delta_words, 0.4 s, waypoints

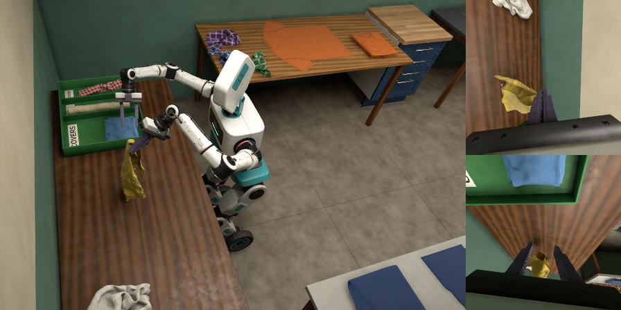R -366 1388 1383, 9 78 -62, 99 1 15, 55. L -278 1202 1051, -66 71 -25, -64 -70 -33, 2. Base. Camera 1606, 9 74 66, 99 -12 0

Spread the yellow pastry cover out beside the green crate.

R right 21 up 12 away 2 tipnear 7 cw 3 tipright 2 open 4 L left 4 up 62 away 46 tipnear 5 cw 3 tipleft 8 close 1 B500500500
